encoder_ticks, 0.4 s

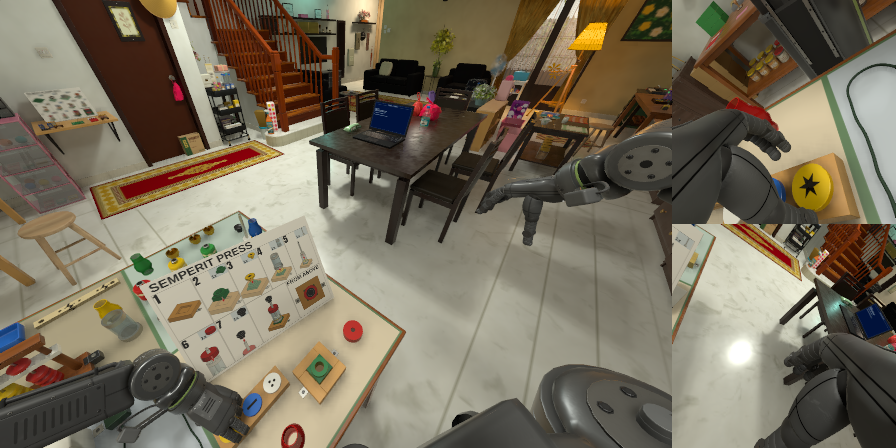R joints 71 121 -55 126 103 -63 11, 331 -452 405, 0 0 -100, 100 0 0, 81, tips 13 -10 103, 18 89 104, 3 90 105, -11 90 102, -24 88 86. L joints 70 55 -112 115 103 -50 -85, 291 153 64, 0 0 -100, 65 76 0, 56, tips 13 -5 104, 20 -74 106, 6 -74 105, -8 -34 55, -18 -33 50. Torso joints 806. Base. Camera 131 -30 686, 72 -27 -64, -35 -94 0
2855,3423,1426,3482,3215,1335,2171,81,13,-10,103,18,89,104,3,90,105,-11,90,102,-24,88,86,2850,2676,773,3361,3224,1476,1076,56,13,-5,104,20,-74,106,6,-74,105,-8,-34,55,-18,-33,50,806,0,0,2048

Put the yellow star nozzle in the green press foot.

2855,3423,1427,3483,3214,1334,2171,81,13,-10,103,18,89,104,3,90,105,-11,90,102,-24,88,86,2846,2682,771,3362,3219,1477,1074,56,13,-5,104,20,-74,106,5,-74,106,-8,-34,55,-17,-32,50,806,0,0,2048
